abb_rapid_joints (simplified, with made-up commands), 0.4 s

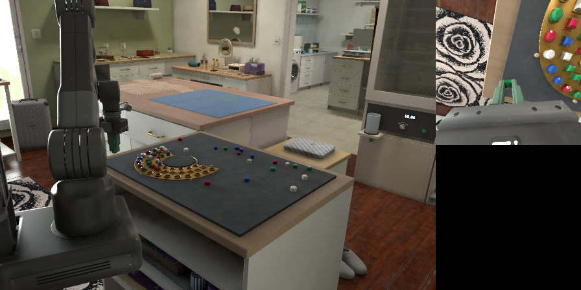R joints -82 49 82 0 49 39, 200 518 50, 0 0 -100, 67 -74 0, 14. Torso joints 504. Base. Camera 40 -846 533, 38 86 -33, 92 -39 2
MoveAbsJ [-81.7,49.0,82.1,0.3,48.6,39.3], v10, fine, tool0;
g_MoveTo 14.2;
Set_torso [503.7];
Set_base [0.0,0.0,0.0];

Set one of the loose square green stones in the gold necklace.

MoveAbsJ [-75.5,43.3,90.5,0.2,46.3,39.0], v300, fine, tool0;
g_MoveTo 0.3;
Set_base [0.1,-0.1,0.0];
